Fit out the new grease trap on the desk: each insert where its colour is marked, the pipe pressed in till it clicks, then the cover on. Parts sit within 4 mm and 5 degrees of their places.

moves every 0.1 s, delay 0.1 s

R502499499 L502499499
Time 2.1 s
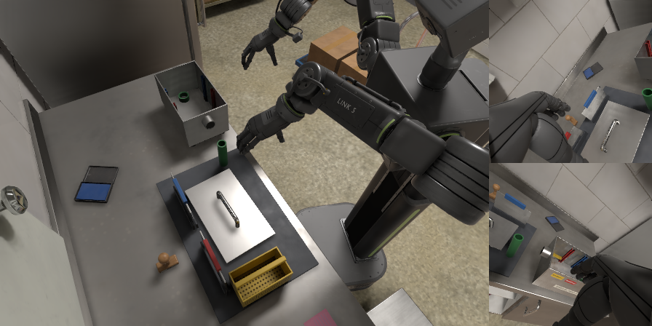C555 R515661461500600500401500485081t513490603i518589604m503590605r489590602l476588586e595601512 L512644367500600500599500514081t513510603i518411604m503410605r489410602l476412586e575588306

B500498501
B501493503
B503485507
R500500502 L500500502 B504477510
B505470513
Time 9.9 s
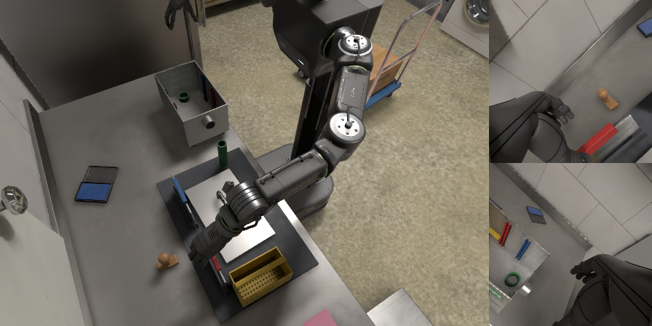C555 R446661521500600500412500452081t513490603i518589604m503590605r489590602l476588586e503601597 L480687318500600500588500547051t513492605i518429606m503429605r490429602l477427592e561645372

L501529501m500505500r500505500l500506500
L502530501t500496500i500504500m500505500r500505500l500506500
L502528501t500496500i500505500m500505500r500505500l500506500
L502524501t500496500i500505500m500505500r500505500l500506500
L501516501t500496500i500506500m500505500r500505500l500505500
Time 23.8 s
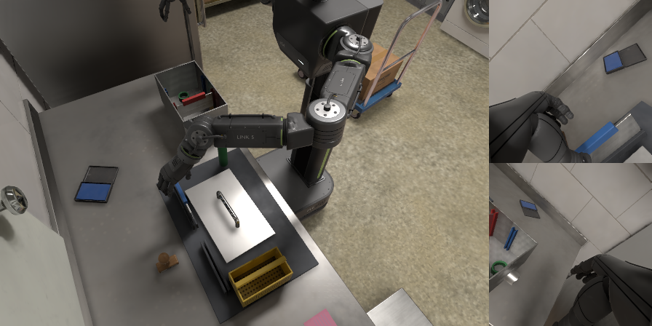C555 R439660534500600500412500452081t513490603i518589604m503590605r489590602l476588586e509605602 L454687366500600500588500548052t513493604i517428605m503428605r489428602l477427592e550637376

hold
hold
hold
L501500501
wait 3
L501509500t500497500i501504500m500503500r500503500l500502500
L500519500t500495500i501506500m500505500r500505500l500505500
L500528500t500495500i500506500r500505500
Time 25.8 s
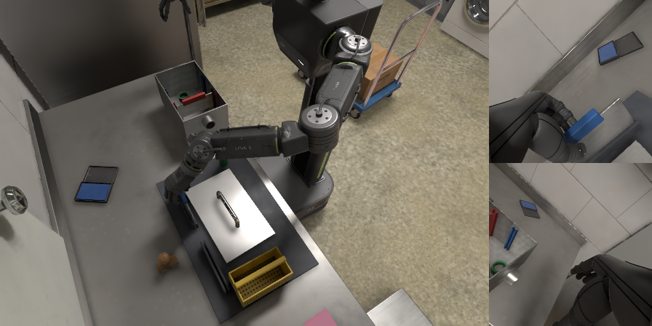C555 R439660534500600500412500452081t513490603i518589604m503590605r489590602l476588586e509605602 L453702366500600500588500548022t513479604i518443605m503446605r489448603l477443592e548643377

Lt500495500i500503500m500505500r500506500l500506500
Lt500495500i500503500m500505500r500506499l500506500
Lt500495500i500504500m500505500r500502499l500506500
Lt500500499m500505500l501506500
Lt500500499i500504500m500501500l501505500
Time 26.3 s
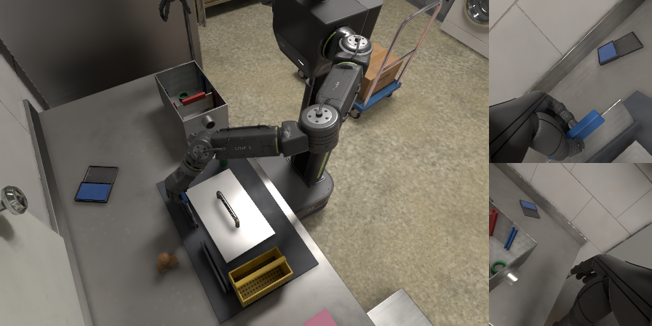C555 R439660534500600500412500452081t513490603i518589604m503590605r489590602l476588586e509605602 L453702366500600500588500548012t512475605i518449605m503453606r489453603l476452592e548643377

Li500504500
hold
Li500504500
Li500504500
Li500504500
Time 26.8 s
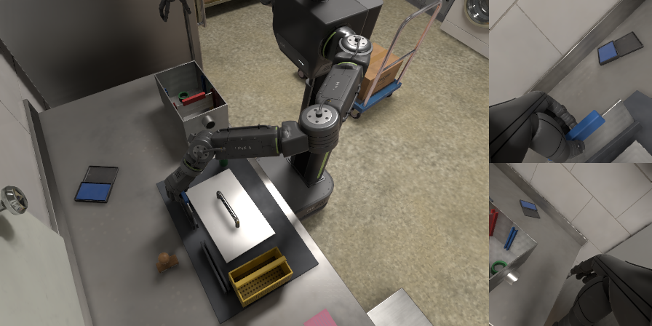C555 R439660534500600500412500452081t513490603i518589604m503590605r489590602l476588586e509605602 L453702366500600500588500548010t513477604i518454605m503453605r489454602l477455592e548643377

Lt500495499i500501499m500501499
Lt501488497i499504498m500503499l500501499
Lt502481495i499507497m501505498r501502500
Lt502481494i499509497r501502499
Lt502481494i500509496m500505498
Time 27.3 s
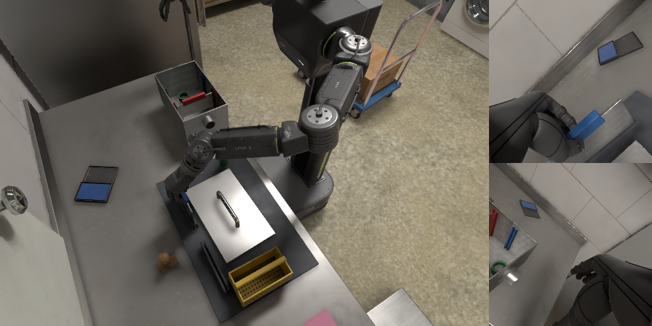C555 R439660534500600500412500452081t513490603i518589604m503590605r489590602l476588586e509605602 L453702366500600500588500548008t513475604i517455605m504454605r490454602l477455592e548643377

Lr500503499
Lr500502499
L502497500l501501500
L502488500
L501476501
L501457503500501500500
